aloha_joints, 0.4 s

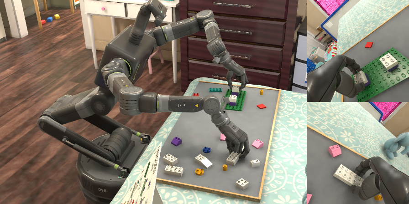R joints 126 56 -105 73 77 -56 36, 728 -427 31, 0 0 -100, 98 -21 0, 25, tips 15 26 124, 24 66 125, 5 66 125, -10 40 62, -21 40 56. L joints 131 28 -102 101 67 -73 81, 639 61 59, 0 -3 -100, -100 -3 0, 25, tips 15 -27 124, 23 -67 125, 6 -67 125, -10 -42 56, -22 -42 51. Torso joints 49. Base. Camera 905 -1732 1000, -32 81 -49, 94 34 -5
[2.294, 0.481, -1.785, 1.762, 1.178, -1.270, 1.412, 0.26, 0.015, -0.027, 0.124, 0.023, -0.067, 0.125, 0.006, -0.067, 0.125, -0.010, -0.042, 0.056, -0.022, -0.042, 0.051, 2.207, 0.971, -1.830, 1.273, 1.345, -0.969, 0.620, 0.26, 0.015, 0.026, 0.124, 0.024, 0.066, 0.125, 0.005, 0.066, 0.125, -0.010, 0.040, 0.062, -0.021, 0.040, 0.056, 0.049, 0.000, 0.000, 0.000]

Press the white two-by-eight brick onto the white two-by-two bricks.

[2.279, 0.485, -1.790, 1.764, 1.162, -1.259, 1.415, 0.11, 0.020, -0.067, 0.106, 0.021, -0.046, 0.118, 0.005, -0.047, 0.116, -0.011, -0.042, 0.056, -0.021, -0.041, 0.052, 2.207, 0.969, -1.829, 1.270, 1.347, -0.970, 0.618, 0.11, 0.020, 0.067, 0.105, 0.021, 0.043, 0.116, 0.005, 0.045, 0.116, -0.010, 0.041, 0.057, -0.021, 0.040, 0.052, 0.049, 0.000, 0.000, 0.000]
